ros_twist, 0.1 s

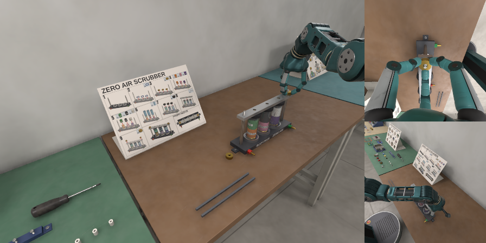R 505 -347 971, 0 0 -100, -87 49 0, 21, tips 0 -18 152, 16 9 152, -16 9 152. Base. Camera 109 435 1336, 72 -44 -53, -56 -82 -8

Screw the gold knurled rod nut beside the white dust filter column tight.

twist: {linear: {x: 0.000, y: 0.000, z: 0.000}, angular: {x: 0.00, y: 0.00, z: 0.00}}
gripper: {position: 0.022}
thumb: {thumb_x: 0.000, thumb_y: -0.023, thumb_z: 0.007}
index: {index_x: 0.028, index_y: 0.017, index_z: 0.007}
middle: {middle_x: -0.029, middle_y: 0.012, middle_z: 0.007}
cmd_vel: {linear: {x: 0.000, y: 0.000}, angular: {z: 0.00}}
